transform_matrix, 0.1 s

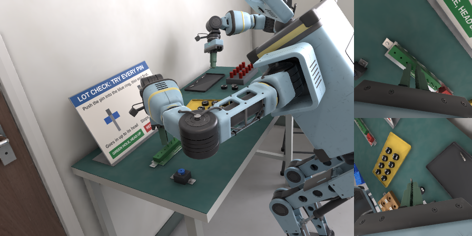R 546 -171 133, -12 46 -88, 84 -42 -33, 3. L 451 408 51, -1 0 -100, 50 -87 -1, 12. Base. Camera -161 1093 575, 56 -71 -44, -82 -55 -16
right matrix: 0.523 0.844 -0.116 0.546 0.783 -0.423 0.457 -0.171 0.336 -0.330 -0.882 0.133; gripper: 0.003
left matrix: 0.866 0.501 -0.011 0.451 0.501 -0.866 0.002 0.408 -0.008 -0.007 -1.000 0.051; gripper: 0.012
base: 0.000 0.000 0.000

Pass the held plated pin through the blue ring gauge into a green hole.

right matrix: 0.333 0.933 -0.135 0.519 0.811 -0.210 0.547 -0.130 0.482 -0.292 -0.826 0.143; gripper: 0.000
left matrix: 0.866 0.501 -0.006 0.451 0.500 -0.866 -0.015 0.401 -0.012 0.010 -1.000 0.084
